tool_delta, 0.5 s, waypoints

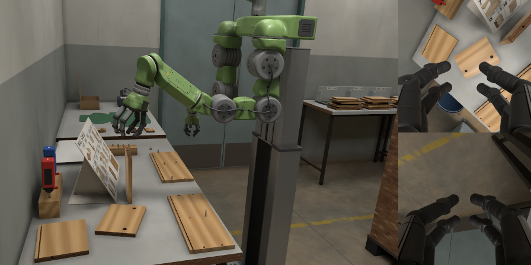R -13 637 2195, 3 91 42, -100 1 6, 15, tips 18 -15 147, 18 16 147, -18 15 147, -18 -15 147. L -243 360 1205, -31 94 -10, 57 27 78, 40, tips 18 28 147, 18 -28 147, -18 -28 147, -18 28 147. Base. Camera 704, 2 28 96, 100 -6 0

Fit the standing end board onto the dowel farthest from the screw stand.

R500500500500500500499t500501499i500500500m500500500r500500500 L610642583470491557500 B500500500
